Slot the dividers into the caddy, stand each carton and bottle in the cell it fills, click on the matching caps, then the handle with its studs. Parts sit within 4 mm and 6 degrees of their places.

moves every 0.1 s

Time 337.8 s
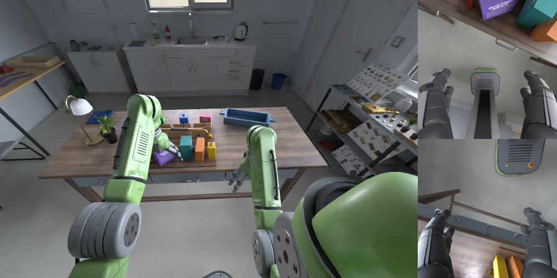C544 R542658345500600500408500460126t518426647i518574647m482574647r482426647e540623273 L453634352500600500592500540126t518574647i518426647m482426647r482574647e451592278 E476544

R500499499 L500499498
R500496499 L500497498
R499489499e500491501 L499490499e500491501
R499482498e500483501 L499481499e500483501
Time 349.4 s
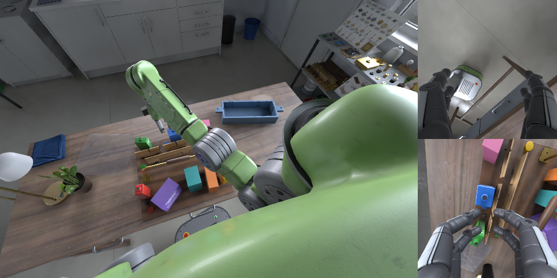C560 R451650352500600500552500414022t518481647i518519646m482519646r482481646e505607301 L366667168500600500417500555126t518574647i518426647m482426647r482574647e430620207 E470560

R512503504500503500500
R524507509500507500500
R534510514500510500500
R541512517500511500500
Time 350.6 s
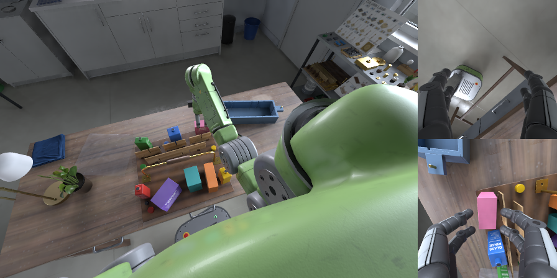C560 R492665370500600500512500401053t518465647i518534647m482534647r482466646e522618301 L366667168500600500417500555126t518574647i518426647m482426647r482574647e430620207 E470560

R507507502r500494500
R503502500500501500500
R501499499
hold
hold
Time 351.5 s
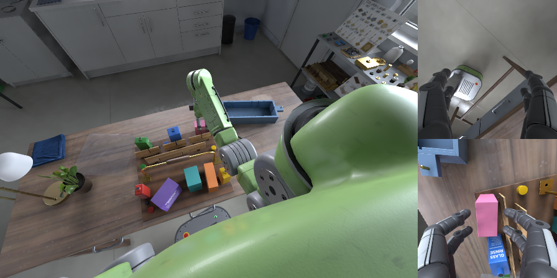C560 R492670369500600500512500401059t518463647i518537646m482537646r482463646e523621301 L366667168500600500417500555126t518574647i518426647m482426647r482574647e430620207 E470560

R500513499
R501507500
hold
R501500499
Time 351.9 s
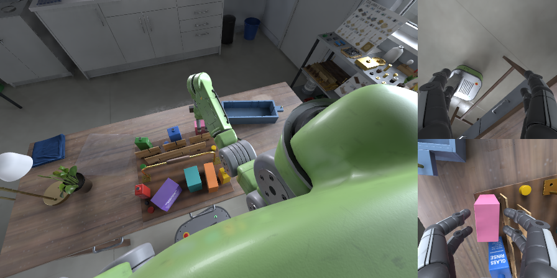C560 R492673370500600500512500401059t518463647i518537646m482537646r482463646e523623300 L366667168500600500417500555126t518574647i518426647m482426647r482574647e430620207 E470560

Rt500503500i500497500m500497500r500503500
Rt500509500i500492500m500492500r500508500
Rt500512500i500488500m500488500r500512500
Rt500512500i500488500m500488500r500512500
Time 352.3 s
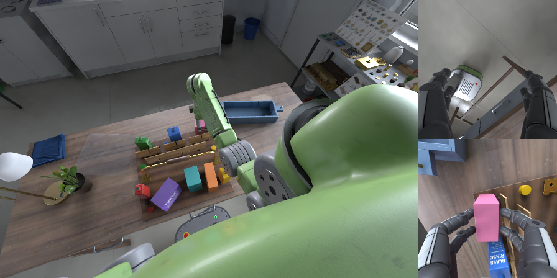C560 R492673369500600500512500401040t518473647i518528647m482529647r482472647e523623300 L366667168500600500417500555126t518574647i518426647m482426647r482574647e430620207 E470560

Rt500503499i500496499m500496499r500504499
Rt500504498i500494498m500494498r500506498
Rt500508497i500489497m500489497r500511497
Ri500489497m500489497r500511497
hold
R501496500
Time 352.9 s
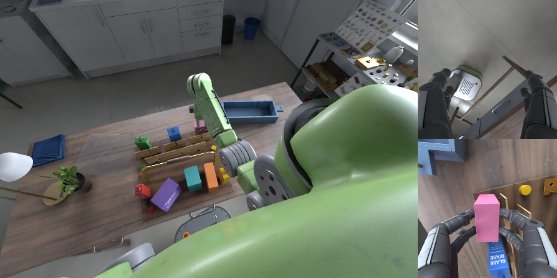C560 R492673369500600500512500401037t518474646i518527646m482526646r482474646e523623300 L366667168500600500417500555126t518574647i518426647m482426647r482574647e430620207 E470560

R501491500
R501484500
R502479499
R501476499
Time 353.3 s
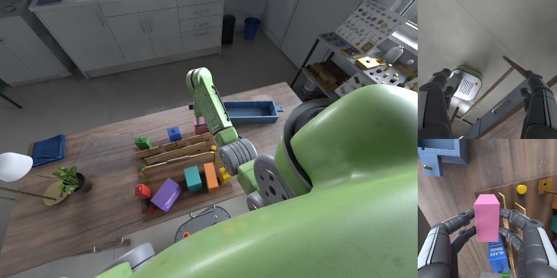C560 R492666369500600500512500401037t518474646i518527646m482526646r482474646e523620300 L366667167500600500417500555126t518574647i518426647m482426647r482574647e430620207 E470560

R501477499
R501486500
R501495500
hold
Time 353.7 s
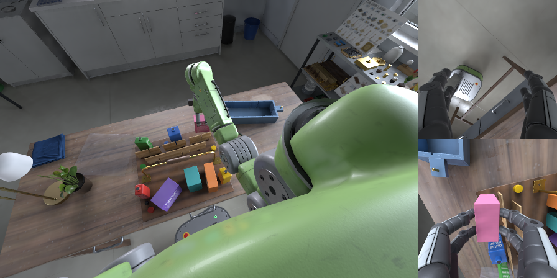C560 R492662369500600500512500401037t518474646i518527646m482526646r482474646e523617301 L366667168500600500417500555126t518574647i518426647m482426647r482574647e430620207 E470560

hold
R507486499500501500500
R515475499500503500500
R529477500500506500500
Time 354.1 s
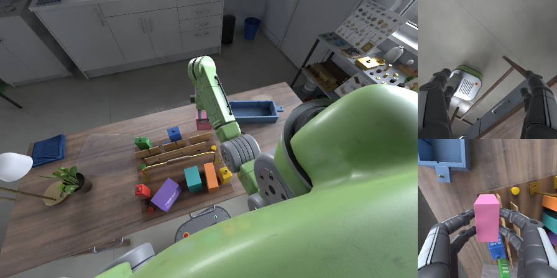C560 R496656369500600500508500400037t518474646i518527646m482526646r482474646e524615301 L366667167500600500417500555126t518574647i518426647m482426647r482574647e430620207 E470560

R544486501500509500500
R552494501500510500500
R555501502500511500500
R556504502500511500500
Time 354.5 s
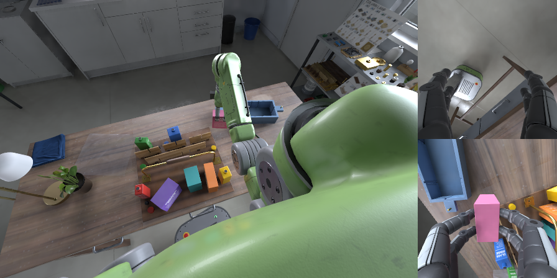C560 R518654370499600500493500400037t518474646i518527646m482526646r482474646e531614298 L366667168500600500417500555126t518574647i518426647m482426647r482574647e430620207 E470560

R556505501499511499500
R556504501499511499500
R555505501500511499500
R555504501500512499500
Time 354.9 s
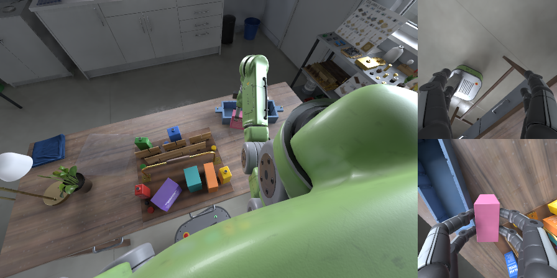C560 R541657371499600500477500403037t518474646i518527646m482526646r482474646e537615297 L366667168500600500417500555126t518574647i518426647m482426647r482574647e430620207 E470560

R556504501500512499500
R555504501500511500500
R555504501500511500500
R555504501500511499500
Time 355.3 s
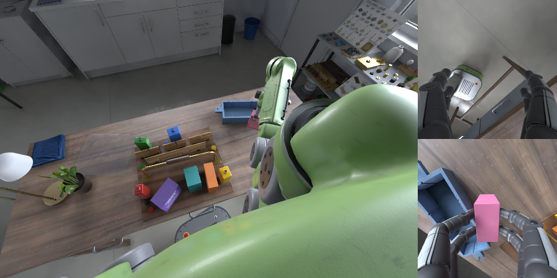C560 R565659371499600499460499408037t518474646i518526646m482526646r482474646e544615300 L366667168500600500417500555126t518574647i518426647m482426647r482574647e430620207 E470560

R555504501501511499500
R555503501501511499500
R555503501500511499500
R554504501500511499500
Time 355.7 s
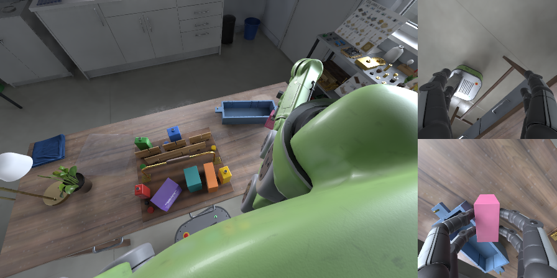C560 R589661372499600499446499416037t518474646i518526646m482526646r482474646e554615305 L366667168500600500417500555126t518574647i518426647m482426647r482574647e430620207 E470560

R554504501501511499500
R555503501501511499500
R555503501501511499500
R553504501501512499500
